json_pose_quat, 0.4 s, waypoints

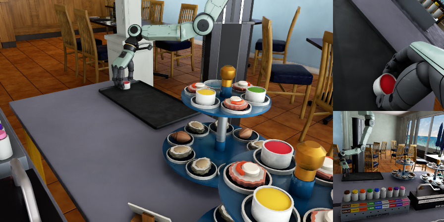R 66 -564 31, 0 0 -100, 78 -63 0, 43, tips 20 23 149, 31 85 150, 8 86 150, -14 49 74. Base. Camera 1436 -491 517, -90 9 -43, 10 100 1
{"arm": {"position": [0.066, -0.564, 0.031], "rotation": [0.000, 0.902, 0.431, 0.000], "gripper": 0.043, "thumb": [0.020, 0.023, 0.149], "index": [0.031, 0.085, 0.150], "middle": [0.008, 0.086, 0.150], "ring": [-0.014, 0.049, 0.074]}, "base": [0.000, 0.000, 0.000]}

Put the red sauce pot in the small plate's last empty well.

{"arm": {"position": [0.066, -0.565, 0.033], "gripper": 0.029, "thumb": [0.021, 0.036, 0.147], "index": [0.030, 0.078, 0.148], "middle": [0.008, 0.079, 0.148], "ring": [-0.014, 0.050, 0.070]}}
